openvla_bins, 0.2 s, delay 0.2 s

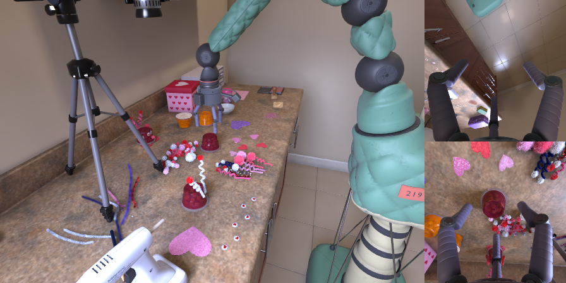R -4 -57 905, 4 88 48, 29 45 -84, 88. L 414 33 305, 4 87 49, 93 15 -35, 102. Camera 482, -4 -87 -48

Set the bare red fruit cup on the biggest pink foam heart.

128 128 129 128 128 128 220 128 128 128 128 128 128 255
